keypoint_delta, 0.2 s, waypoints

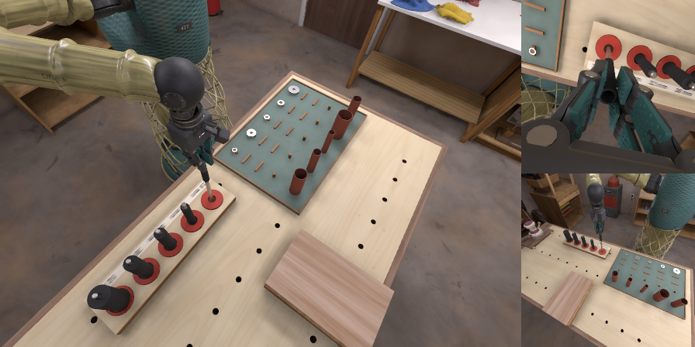R -128 531 353, 0 100 1, -58 0 -81, 14. Base. Camera 1697, 3 86 51, 100 -4 0

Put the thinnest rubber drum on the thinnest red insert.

R499508500497501495505501506 B500500500
